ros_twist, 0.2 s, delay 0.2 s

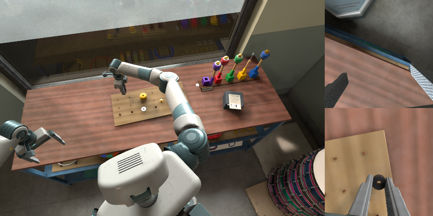R 740 -304 68, 0 0 -100, 68 -74 0, 25. L 570 235 252, 0 0 -100, 0 100 0, 128. Base. Camera -17 -4 1176, 37 -32 -87, -67 -74 -1

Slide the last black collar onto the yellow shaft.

right_twist: {linear: {x: -0.106, y: -0.192, z: 0.089}, angular: {x: 0.01, y: 0.00, z: 0.48}}
right_gripper: {position: 0.000}
left_twist: {linear: {x: 0.000, y: -0.002, z: 0.000}, angular: {x: 0.00, y: 0.00, z: 0.00}}
left_gripper: {position: 0.128}
cmd_vel: {linear: {x: 0.000, y: 0.000}, angular: {z: 0.00}}
